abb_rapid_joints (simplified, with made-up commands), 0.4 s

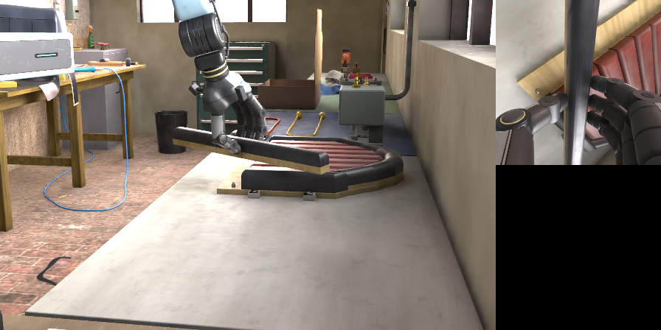R joints -65 45 -12 123 -46 -20 36, 407 540 118, 15 42 -90, 31 84 44, 26, tips 0 -26 175, 30 24 178, 0 24 177, -30 23 178. Torso joints 723. Camera 1007 -845 394, -38 90 -22, 92 39 0
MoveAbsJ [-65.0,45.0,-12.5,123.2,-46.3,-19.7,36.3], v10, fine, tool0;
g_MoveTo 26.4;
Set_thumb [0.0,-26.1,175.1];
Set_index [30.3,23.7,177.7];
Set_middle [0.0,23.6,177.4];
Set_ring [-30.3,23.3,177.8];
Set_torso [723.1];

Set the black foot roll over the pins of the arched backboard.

MoveAbsJ [-77.9,46.5,-17.7,120.4,-26.0,-12.4,43.1], v150, fine, tool0;
g_MoveTo 11.8;
Set_thumb [0.0,2.3,162.7];
Set_index [30.3,8.5,172.7];
Set_middle [0.0,9.3,172.5];
Set_ring [-30.3,8.1,172.8];
